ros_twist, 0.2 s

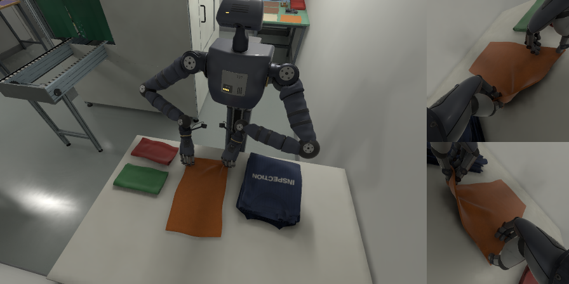R 364 -149 841, 4 2 -100, 89 45 4, 38, tips 15 20 124, 21 73 125, 4 73 125, -13 74 122, -28 76 109. L 340 48 869, 0 0 -100, -97 23 0, 0, tips 15 -45 124, 23 -53 126, 2 -48 126, -13 -47 121, -28 -49 109. Base. Camera 959 200 1767, -62 -23 -75, -34 94 -1

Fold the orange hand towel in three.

right_twist: {linear: {x: -0.005, y: 0.002, z: -0.022}, angular: {x: 0.00, y: 0.02, z: 0.00}}
right_gripper: {position: 0.038}
right_thumb: {thumb_x: 0.000, thumb_y: 0.000, thumb_z: 0.000}
right_index: {index_x: 0.000, index_y: 0.000, index_z: 0.000}
right_middle: {middle_x: 0.000, middle_y: 0.000, middle_z: 0.000}
right_ring: {ring_x: 0.000, ring_y: 0.000, ring_z: 0.000}
right_little: {little_x: 0.000, little_y: 0.000, little_z: 0.000}
left_twist: {linear: {x: 0.000, y: 0.000, z: 0.000}, angular: {x: 0.00, y: 0.00, z: 0.00}}
left_gripper: {position: 0.000}
left_thumb: {thumb_x: 0.000, thumb_y: 0.000, thumb_z: 0.000}
left_index: {index_x: 0.000, index_y: 0.000, index_z: 0.000}
left_middle: {middle_x: 0.000, middle_y: 0.000, middle_z: 0.000}
left_ring: {ring_x: 0.000, ring_y: 0.000, ring_z: 0.000}
left_little: {little_x: 0.000, little_y: 0.000, little_z: 0.000}
cmd_vel: {linear: {x: 0.000, y: 0.000}, angular: {z: 0.00}}
